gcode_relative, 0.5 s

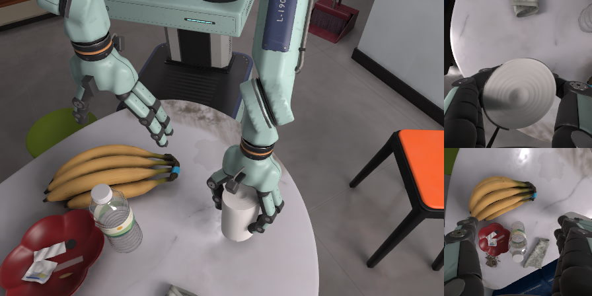R 659 118 729, 0 0 -100, 0 100 0, 152, tips 0 -92 177, 15 90 178, -15 90 178. L 712 381 579, 23 -7 -97, -26 -97 0, 66, tips 0 49 176, 15 -37 179, -15 -43 178. Camera 1045 431 1228, -60 -16 -79, -25 97 -1

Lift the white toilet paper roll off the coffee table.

T2 G91 G1 X63.6 Y35.3 Z-3.2 A0.0 B0.0 C0.0 S50.9
